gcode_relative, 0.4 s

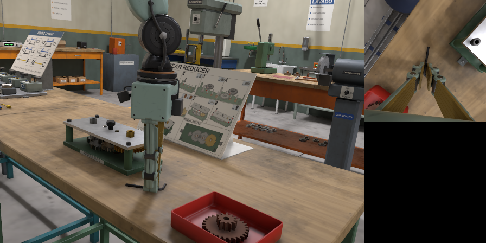R 549 -361 23, 0 0 -100, 85 53 0, 9. Base. Camera 37 -883 356, 74 63 -24, 66 -75 7

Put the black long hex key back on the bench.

G91 G1 X-0.1 Y0.1 Z3.7 A0.0 B0.0 C0.0 S21.5
